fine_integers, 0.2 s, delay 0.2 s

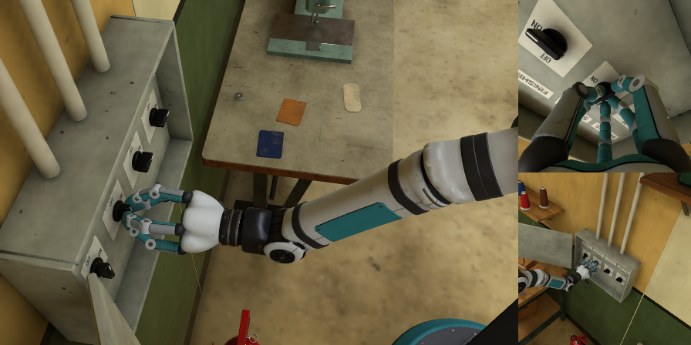R 676 -605 1288, 70 -71 0, 71 70 11, 12, tips 0 -11 146, 25 -4 146, 5 13 147, -9 15 143, -13 -9 147. Camera 759 -139 2004, -34 -47 -82, -81 59 0
67617,-60470,128842,6951,14351,-5330,1235,0,-1112,14589,2502,-441,14564,491,1299,14713,-919,1491,14277,-1348,-868,14683

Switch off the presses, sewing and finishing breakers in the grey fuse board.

65638,-58787,128834,7679,13922,-4499,3472,0,-2569,14634,3472,-999,14594,1495,2205,14638,-1862,2597,14521,-2487,-901,14641
